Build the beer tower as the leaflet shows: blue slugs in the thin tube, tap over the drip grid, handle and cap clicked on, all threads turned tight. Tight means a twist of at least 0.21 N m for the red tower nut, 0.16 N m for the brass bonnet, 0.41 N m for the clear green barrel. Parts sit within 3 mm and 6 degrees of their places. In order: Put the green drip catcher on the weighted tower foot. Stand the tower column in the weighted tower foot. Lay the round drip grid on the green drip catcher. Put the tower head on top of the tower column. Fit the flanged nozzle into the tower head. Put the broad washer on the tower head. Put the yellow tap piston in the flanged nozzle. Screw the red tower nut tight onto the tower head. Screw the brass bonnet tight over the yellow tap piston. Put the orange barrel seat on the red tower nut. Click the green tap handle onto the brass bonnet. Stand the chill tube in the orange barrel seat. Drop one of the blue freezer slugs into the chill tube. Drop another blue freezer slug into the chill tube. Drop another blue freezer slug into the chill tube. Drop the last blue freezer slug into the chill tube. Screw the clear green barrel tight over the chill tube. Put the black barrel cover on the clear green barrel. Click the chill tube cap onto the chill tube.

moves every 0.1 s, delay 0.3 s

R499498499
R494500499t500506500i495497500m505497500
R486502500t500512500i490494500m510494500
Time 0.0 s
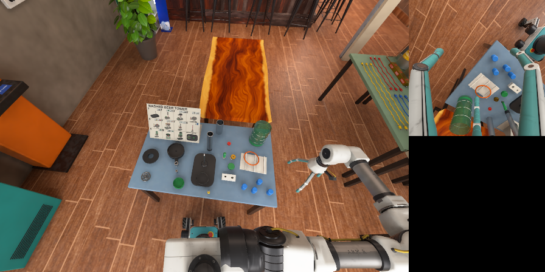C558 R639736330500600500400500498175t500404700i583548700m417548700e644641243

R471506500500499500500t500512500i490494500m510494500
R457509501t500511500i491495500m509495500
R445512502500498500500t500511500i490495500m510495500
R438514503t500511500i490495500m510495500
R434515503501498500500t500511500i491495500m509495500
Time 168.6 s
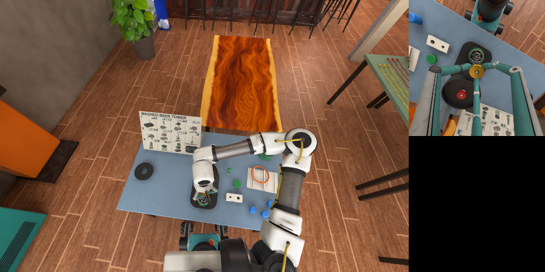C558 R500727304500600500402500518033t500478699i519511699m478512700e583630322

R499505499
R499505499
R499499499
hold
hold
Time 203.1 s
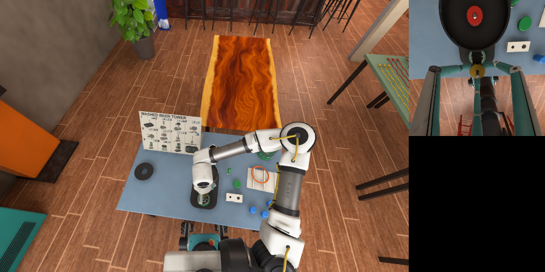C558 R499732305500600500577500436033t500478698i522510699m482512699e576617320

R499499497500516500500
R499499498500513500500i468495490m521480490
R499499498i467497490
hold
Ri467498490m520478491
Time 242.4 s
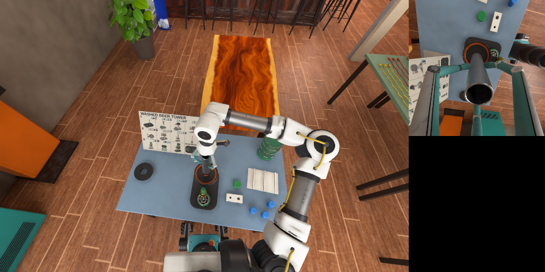C558 R503691333499600499456499410038t500476698i523513699m478513699e590620315

R499499498
R499500499499500500500
R499502500498500500500
R499503501
R499504500
R499505499
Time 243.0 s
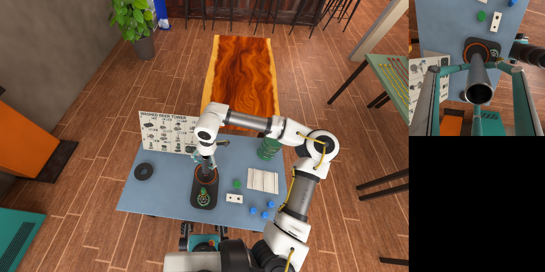C558 R503691333499600499457499410038t500476698i522513699m478513699e590620315

R499505498
R499505498
R499505499
R499505499
R499505499
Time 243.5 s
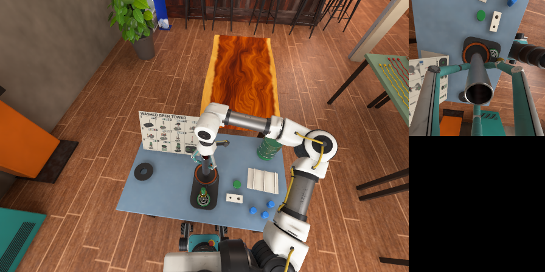C558 R504693333499600497457497410038t500476698i522513699m478513699e590621315

R499505499e504501499
R499505499
R499505498
R499503498
hold
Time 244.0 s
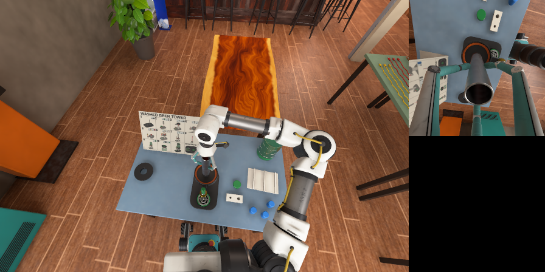C558 R504697333499600497456497410038t500476698i522513699m478513699e591623316

R499499499
hold
Rt500512497i480490493m521490492
hold
R499499499t500506499i490495497m511495497
Rt500501500i500500501m500500501
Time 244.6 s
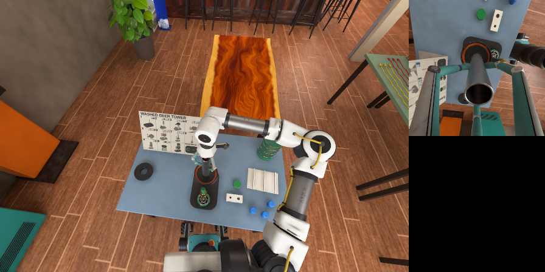C558 R504698333499600497456497410038t500476698i522513699m478513699e591623316

R499498499t500499500i501501500m499500500
R499497499501500500500t500498500i501501500m499501500
R499495499t500498500i501501500m498501500
R499493498502500500500t500497500i502501500m498501500
R499487498t500491500i507504500m493504500
R499479498t500486501i512506500m489506500
R499467499t500484501i513507500m487507500
R499453499
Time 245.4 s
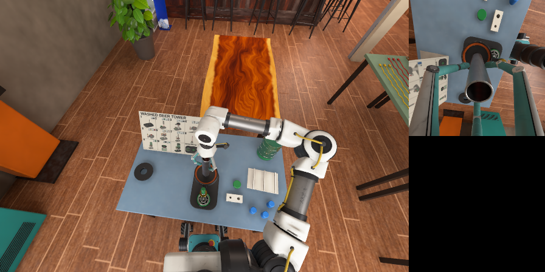C558 R504697333499600499456499410046t500472699i526515700m474515699e591622316

R499444499
R499440498
R501448496
R505461494
R513477487e512490487
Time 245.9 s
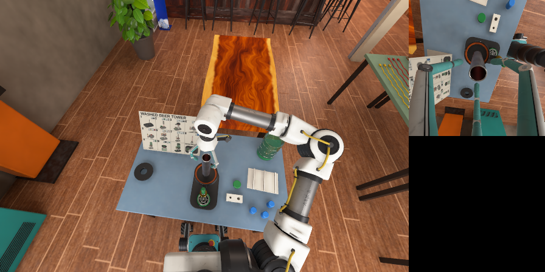C558 R504679333499600499456499410078t500455700i540523700m461523699e590616313

R524488478
R532496472
R534499470
R531503473
R526505477
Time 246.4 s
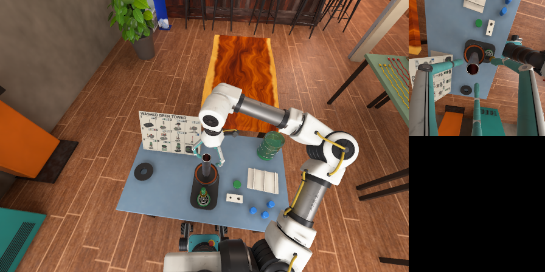C558 R508666329499600499456499410078t500454700i540523700m461523699e593609307

R522511480
R520517483500500499500
R523527483
R530536481
R536544478
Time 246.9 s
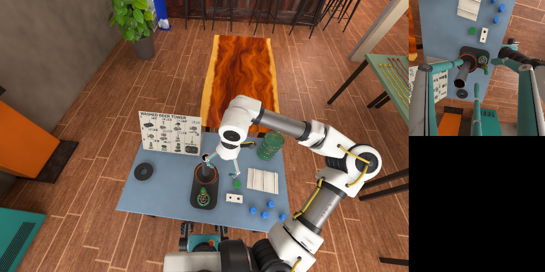C558 R522669318499600500456499410078t500454700i540523700m461523699e607613300

R540548476e543535469
R541549477e544536463
R541549478
R542549480
R542549483
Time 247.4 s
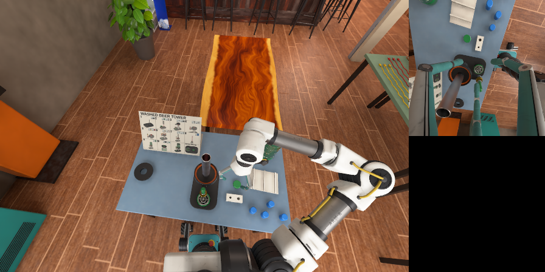C558 R537687309499600500456500410078t500454700i540523700m461523699e621624292

R543548485
R544548487
R545548488
R545548490
R546549491
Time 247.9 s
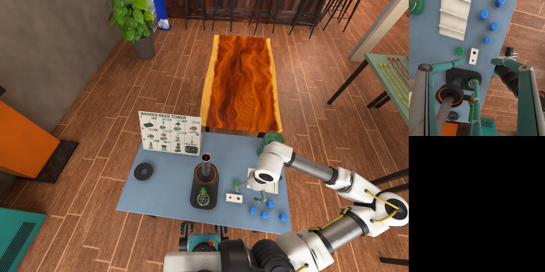C558 R556709302499600500456499410078t500454700i540523700m461523699e638641273

R546549493
R547548494
R547548496e501519444
R545546497
R541543498
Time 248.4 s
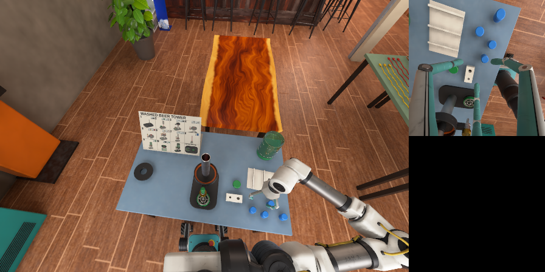C558 R577731299499600499457499410078t500454700i540523700m461523699e646656246

R535539498
R528535498
R520531498
R513526499
R506518499
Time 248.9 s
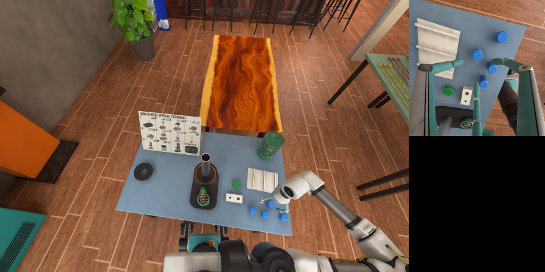C558 R594749298499600499457499410078t500454700i540523700m461523699e646661227

R502509499
Re500504498
hold
hold
hold
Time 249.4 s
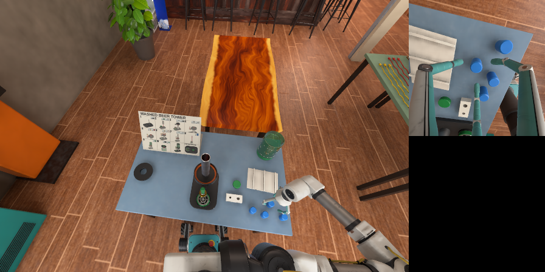C558 R600760297499600500457499410078t500454700i540523700m461523699e645661226

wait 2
R499505500t500506500i495497500m505497500e501492504
R499512501t500511500i490494500m510494500e500493510
R498519500t500512500i490494500m510494500e501494512
R498522500t500512500i489494500m510494500e500500511
R499518500t500512500i489494500m510494500
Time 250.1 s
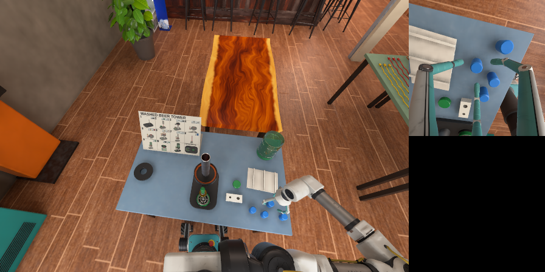C558 R600762298499600500456499410073t500458700i537522700m463521699e645662227

R499513500t500513500i489494500m510494500
R499507499t500512500i489494500m510494500
Rt500506500i495497500m504498500
Rt500503499i496497499m504498499
Rt500509496i488493495m512493495
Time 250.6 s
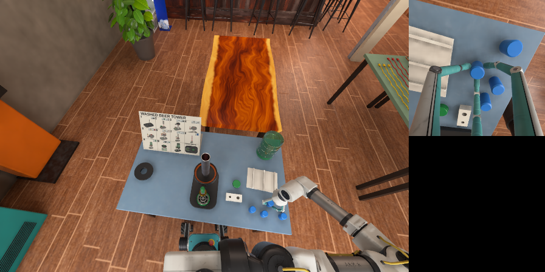C558 R600771299499600500456499410034t500478700i520512700m479512700e646661233

Rt500515494i480488492m520489492
Rt500517494i478487491m521488492
Ri478488492
hold
hold
R499491499
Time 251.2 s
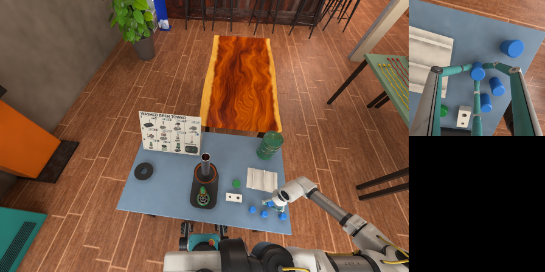C558 R600771299499600500456500410029t500481699i519511699m481511699e646661233

R498483499
R496476500
R493473501
R489470503
R484467505
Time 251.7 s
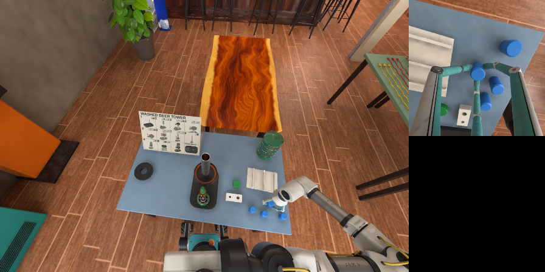C558 R600769299499600500456500410029t500481699i519511699m481511699e646661232

R478465506
R474464509
R468461511
R463457512
R458453514
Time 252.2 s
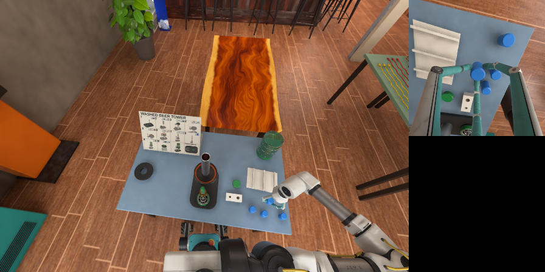C558 R595756301499600500456500410029t500481699i519511699m481511699e646660232

R455451515
R454450515
R454450515t500515495i478488491m522489492e489479553
R454450515e486475553
R454450515e480471551
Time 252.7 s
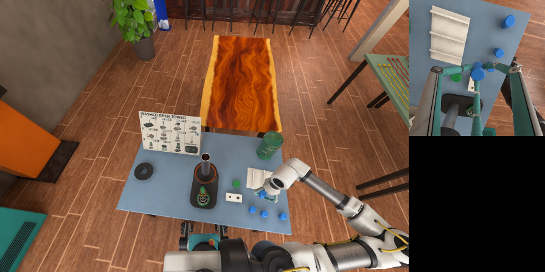C558 R579738307500600500456500410029t500481699i519511699m481511699e645657249

R454450515
R454450515
R454450514
R454450514
R454450515e467468537
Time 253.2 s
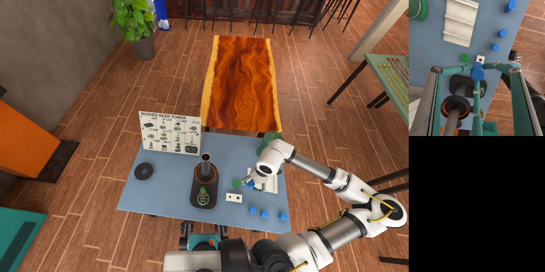C558 R559716314500600500456500410029t500481698i519512699m481511699e638645274

R454450515e465468534
R454450515e464468530
R455451514e463470527
R457454513t500514496e463472523
R460458512e465475519
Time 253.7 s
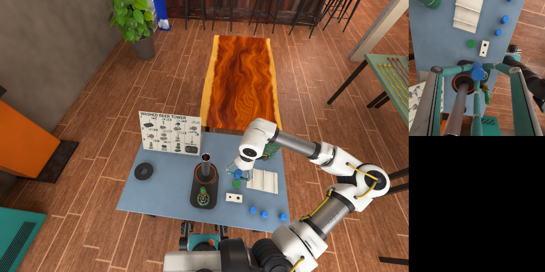C558 R540694320500600500456500410029t500481698i519512699m481511699e623630293

R464464511e468478515
R467469511
R469476510
R471482509
R471489509
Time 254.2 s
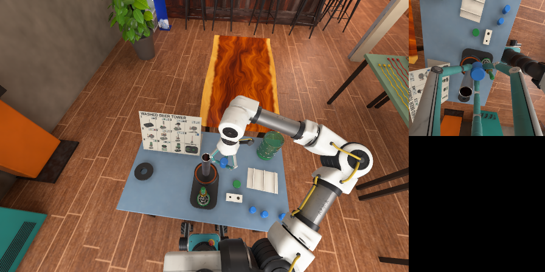C558 R522675327500600499456500410029t500481699i519511699m481511699e606617304

R471494508
R473500508
R477503506
R486504504
R493502501
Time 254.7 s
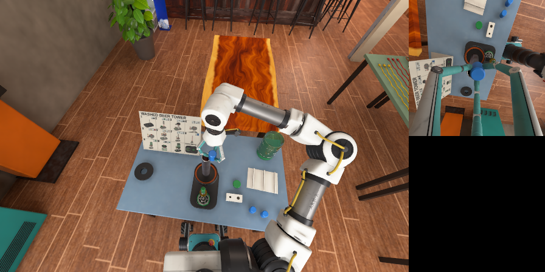C558 R509667331500600499456499410029t500481699i519511699m481511699e593612310

hold
hold
hold
hold
hold
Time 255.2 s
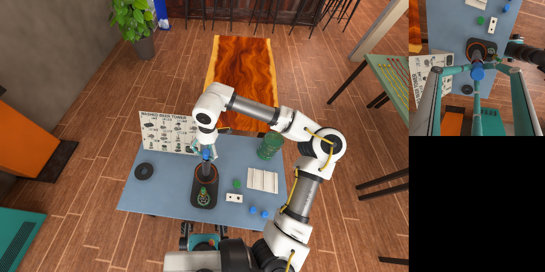C558 R504669333500600500456500410029t500481699i519511699m481511699e588611312

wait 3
R499500500
R499502500
R499504500
R499505499t500513497i477489492m522490492
R499505499
R499505498
R499505499
R499505499
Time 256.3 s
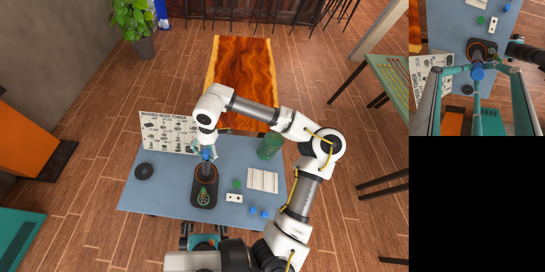C558 R504670334500600500456500410029t500481699i519511699m481511699e589612312

R499505499
R499505498
R499505498
R499505499
R499505499
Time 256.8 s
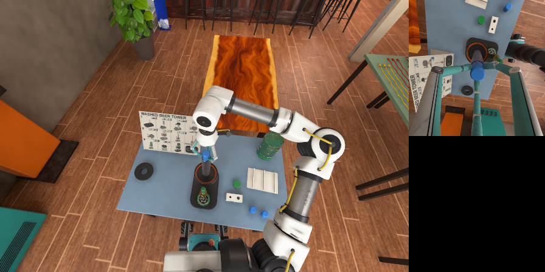C558 R504673334500600500456500410029t500481699i519512699m481511699e589613313

R499504499
hold
hold
hold
Rt500510497i482492494m517492494
